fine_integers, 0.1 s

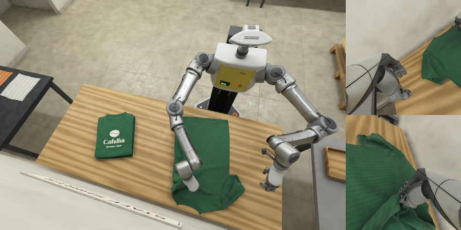R 817 -109 50, -11 -14 -99, 62 76 -17, 0, tips 17 41 135, 26 55 136, 3 52 134, -11 50 131. L 702 257 203, -9 0 -100, -100 -2 9, 45, tips 14 -20 134, 25 -81 135, 6 -82 135, -12 -82 131. Base. Camera 939 -128 1220, -42 -18 -89, -28 96 -6
81666,-10906,5034,-10337,-28977,2527,0,1697,4138,13485,2612,5510,13604,294,5234,13428,-1109,4997,13108,70214,25665,20251,21915,-21583,-973,4525,1355,-2004,13413,2491,-8125,13526,648,-8173,13530,-1160,-8203,13099,0,0,0

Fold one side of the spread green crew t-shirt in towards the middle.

81421,-10556,4358,-10323,-28945,2589,0,2337,8502,11033,1800,2860,12279,563,4153,12815,-1103,5154,13170,70215,25663,20250,21918,-21587,-978,4504,1343,-2024,13409,2494,-8121,13528,668,-8232,13471,-1157,-8207,13096,-5,0,0
